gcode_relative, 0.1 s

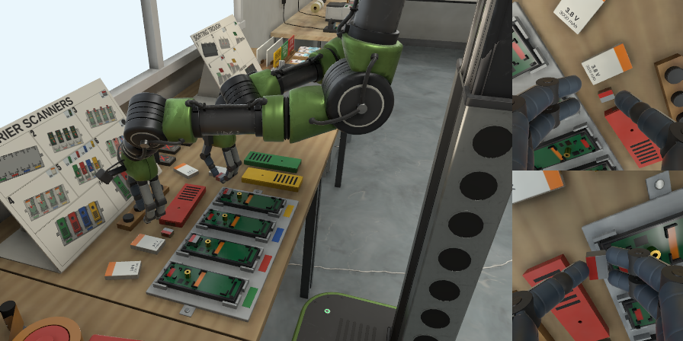R 443 53 67, 0 -1 -100, -97 26 0, 15, tips 0 -16 144, 12 16 146, -12 16 146. L 505 292 107, 0 0 -100, 86 -51 0, 30, tips 0 24 146, 12 -23 146, -12 -23 147. Base. Camera 61 880 623, 28 -81 -52, -95 -33 0

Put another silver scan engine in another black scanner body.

T1 G91 G1 X-5.5 Y24.4 Z-3.4 A-0.2 B0.3 C3.3 S0.5
T2 G91 G1 X0.0 Y0.0 Z0.0 A0.0 B0.0 C0.0 S29.7
